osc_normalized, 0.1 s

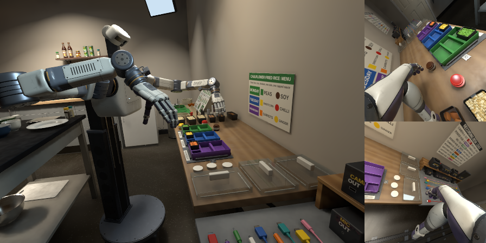R 440 -420 231, 0 0 -100, 98 -18 0, 96, tips 15 -12 123, 21 106 124, 4 106 125, -13 107 122, -28 104 102. L 581 289 86, 4 0 -100, -26 96 -1, 96, tips 15 21 118, 21 -115 119, 4 -115 120, -12 -116 116, -29 -113 96. Base. Camera 667 -1004 400, -24 93 -27, 97 23 -7

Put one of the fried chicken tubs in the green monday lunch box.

[0.000, 0.000, 0.000, 0.000, 0.000, 0.000, -1.00, 0.000, 0.000, 0.000, 0.000, 0.000, 0.000, 0.000, 0.000, 0.000, 0.000, 0.000, 0.000, 0.000, 0.000, 0.000, 0.023, 0.144, -0.007, -0.013, 0.006, 0.006, -1.00, 0.000, 0.000, 0.000, 0.000, 0.000, 0.000, 0.000, 0.000, 0.000, 0.000, 0.000, 0.000, 0.000, 0.000, 0.000, 0.000, 0.000, 0.000]
